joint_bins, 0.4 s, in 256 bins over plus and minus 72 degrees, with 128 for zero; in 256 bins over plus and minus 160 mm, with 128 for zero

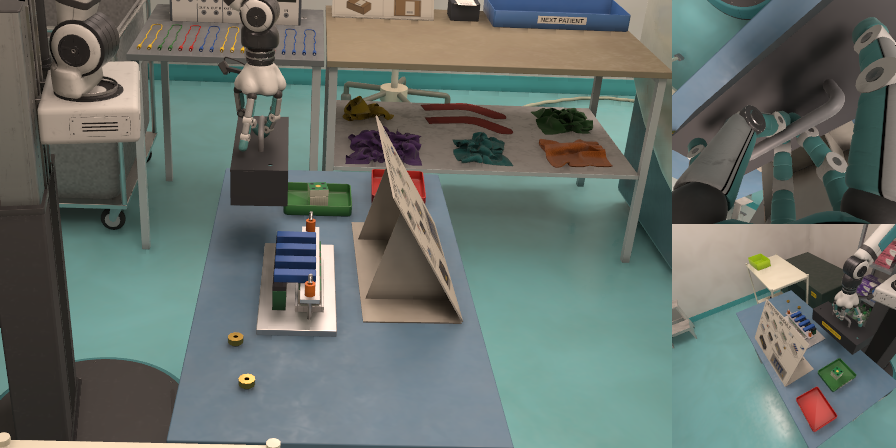R joints 18 3 132 0 44 -9, 416 -119 1067, 1 -1 -100, 99 -16 1, 0, tips 0 -3 143, 90 -29 145, 6 5 147, -6 5 147, -95 -31 143. Torso joints 760. Base. Camera 204 -1991 1802, 18 87 -45, 98 -18 4

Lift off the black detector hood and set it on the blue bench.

107 125 139 128 120 149 49 128 128 128 128 128 128 128 128 128 128 128 128 128 128 128 128 128 128 128
